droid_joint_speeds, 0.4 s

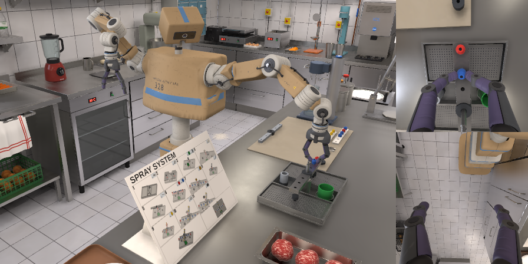R joints 149 27 -110 120 -71 49 93, 288 -192 289, 0 0 -100, 0 100 0, 126, tips 0 -74 146, 0 74 147. L joints -23 118 -47 58 -43 55 -16, 110 764 112, -16 -3 -99, -1 100 -3, 12, tips 0 13 145, 0 -15 146. Torso joints 551. Base. Camera 1415 1058 774, -76 -51 -40, -56 83 1

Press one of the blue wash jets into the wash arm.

[0.00, 0.00, 0.00, 0.00, 0.00, 0.00, 0.00, 0.00, 0.000, 0.000, 0.000, 0.000, 0.000, 0.000, 0.58, -0.05, -0.27, 0.12, -0.03, -0.15, -0.10, 1.00, 0.000, 0.000, 0.000, 0.000, 0.000, 0.000, 0.000, -0.001, 0.000, 0.001]
